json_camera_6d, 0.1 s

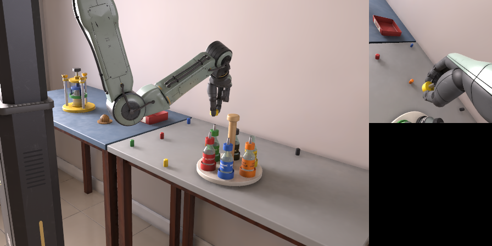R 113 -50 1335, -4 93 36, 25 -34 91, 21, tips 19 35 148, 30 75 150, 8 74 150, -13 52 68. Base. Camera 561, 4 -95 -32
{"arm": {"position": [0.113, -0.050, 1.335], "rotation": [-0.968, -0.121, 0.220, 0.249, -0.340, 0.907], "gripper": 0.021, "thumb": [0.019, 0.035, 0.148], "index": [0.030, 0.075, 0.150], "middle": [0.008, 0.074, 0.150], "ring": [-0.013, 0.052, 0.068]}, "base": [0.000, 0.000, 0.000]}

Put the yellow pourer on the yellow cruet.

{"arm": {"position": [0.164, -0.048, 1.298], "rotation": [-0.970, -0.116, 0.213, 0.240, -0.333, 0.912], "gripper": 0.006, "thumb": [0.023, 0.069, 0.135], "index": [0.028, 0.057, 0.143], "middle": [0.007, 0.058, 0.142], "ring": [-0.013, 0.052, 0.068]}, "base": [0.000, 0.000, 0.000]}
